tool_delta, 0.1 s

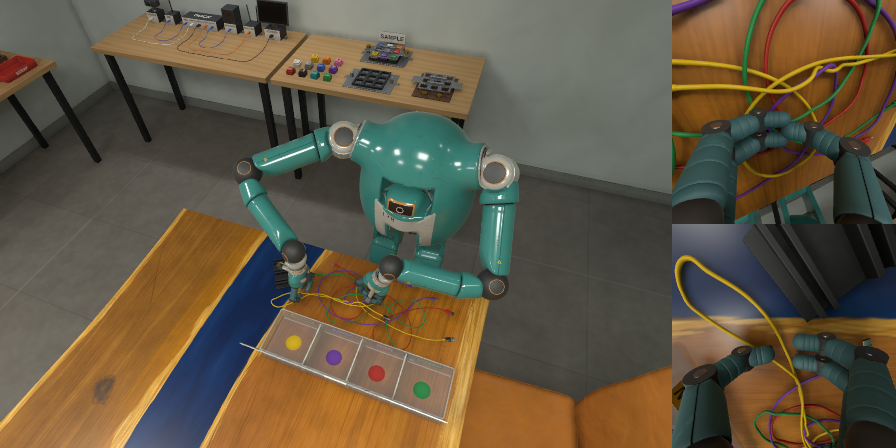R -167 1254 791, 2 100 0, 44 -1 90, 17, tips 0 -18 129, 12 16 130, -12 16 130. L 51 1252 773, -29 94 17, -80 -34 50, 0, tips 0 6 128, 12 -2 129, -12 -2 129. Base. Camera 2017, -3 75 66, 100 4 0

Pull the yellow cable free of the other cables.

R500500504500500500499t500499500i500500500m500500500 L500500502500500500500t500498499i500501500m500502499 B500500500
